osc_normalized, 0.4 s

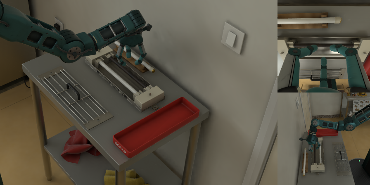R 604 -152 92, 0 0 -100, -73 -68 0, 41, tips 0 -29 152, 25 14 152, -25 15 152. Base. Camera -585 -931 1228, 63 38 -68, 55 -83 4

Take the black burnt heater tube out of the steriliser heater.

[0.006, 0.006, -0.195, 0.000, 0.000, 0.000, 0.44, 0.000, 0.000, 0.000, 0.000, 0.000, 0.000, 0.000, 0.000, 0.000, 0.000, 0.000, 0.000]
